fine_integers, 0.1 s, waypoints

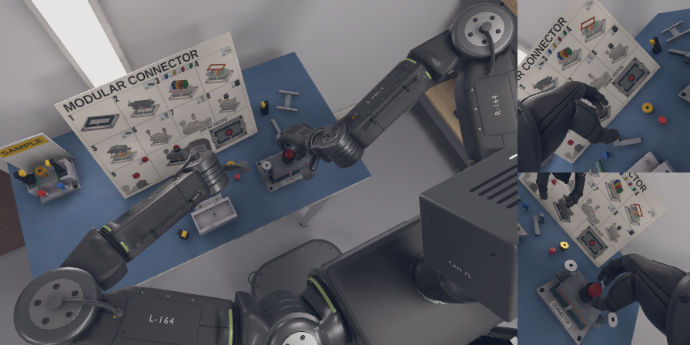R 403 -5 973, 0 0 -100, 97 25 0, 30, tips 12 18 105, 21 60 104, 4 60 104, -8 34 55, -18 33 50. L 463 198 977, 0 0 -100, -99 10 0, 45, tips 13 -11 104, 20 -68 105, 5 -68 105, -8 -34 55, -18 -33 50. Base. Camera 151 245 1711, 30 -19 -94, -44 -90 4
40317,-520,97250,19295,24783,-60,2952,1153,1816,10517,2128,6026,10426,430,6031,10441,-835,3377,5525,-1825,3287,4990,46344,19842,97683,-21030,23338,-49,4476,1274,-1059,10434,1964,-6759,10530,483,-6830,10526,-800,-3402,5544,-1815,-3290,5032,0,0,0

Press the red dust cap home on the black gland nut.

40305,-520,97002,19266,24753,32,2911,1208,1843,10502,2061,5988,10454,505,6032,10542,-835,3374,5541,-1809,3291,4999,46339,19847,97664,-21021,23340,-79,4511,1317,-1125,10432,1972,-6746,10533,503,-6770,10525,-802,-3402,5520,-1785,-3294,4955,49,-53,11
